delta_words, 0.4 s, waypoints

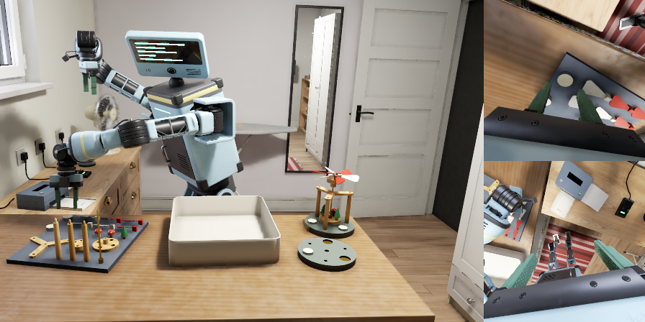R -646 176 1701, 0 100 0, -58 0 82, 110. L -656 593 1417, 4 97 -24, 98 0 18, 50. Base. Camera 666, 1 27 96, 100 -3 0

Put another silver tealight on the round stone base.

R right 0 tipaway 0 L down 34 near 2 tipaway 0 B499500500
